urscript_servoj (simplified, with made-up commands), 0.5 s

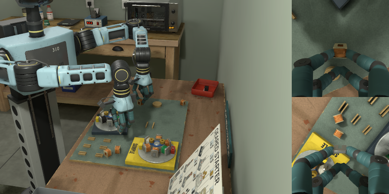R joints 97 -1 -95 51 -81 90 71, 553 22 121, 0 0 -100, -94 33 0, 18, tips 19 -18 130, 19 17 130, -19 5 130, -19 -4 131. L joints 112 76 -116 123 -89 83 -136, 395 304 70, 0 0 -100, -100 2 0, 16, tips 19 16 129, 19 -17 131, -19 -4 130, -19 5 130. Torso joints 669. Base. Camera 1252 -618 733, -60 66 -46, 74 67 -1
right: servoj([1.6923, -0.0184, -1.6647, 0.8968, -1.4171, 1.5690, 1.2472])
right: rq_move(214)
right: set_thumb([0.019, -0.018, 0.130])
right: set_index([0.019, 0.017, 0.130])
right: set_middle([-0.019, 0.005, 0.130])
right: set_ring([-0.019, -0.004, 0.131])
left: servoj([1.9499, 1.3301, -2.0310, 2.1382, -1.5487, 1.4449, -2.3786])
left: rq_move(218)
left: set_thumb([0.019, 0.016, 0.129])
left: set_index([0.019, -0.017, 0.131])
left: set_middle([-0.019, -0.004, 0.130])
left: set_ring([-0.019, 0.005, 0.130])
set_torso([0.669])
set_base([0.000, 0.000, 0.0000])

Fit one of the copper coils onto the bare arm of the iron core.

right: servoj([1.6940, -0.0201, -1.6639, 0.8942, -1.4165, 1.5712, 1.2465])
right: rq_move(248)
right: set_thumb([0.019, 0.011, 0.116])
right: set_index([0.019, -0.027, 0.095])
right: set_middle([-0.019, -0.033, 0.095])
right: set_ring([-0.019, 0.036, 0.093])
left: servoj([1.9909, 0.9805, -1.9696, 2.0484, -1.3824, 1.4266, -2.4560])
left: rq_move(252)
left: set_thumb([0.019, -0.014, 0.112])
left: set_index([0.019, 0.028, 0.098])
left: set_middle([-0.019, 0.035, 0.095])
left: set_ring([-0.019, -0.034, 0.095])
set_torso([0.668])
set_base([0.000, 0.000, 0.0001])
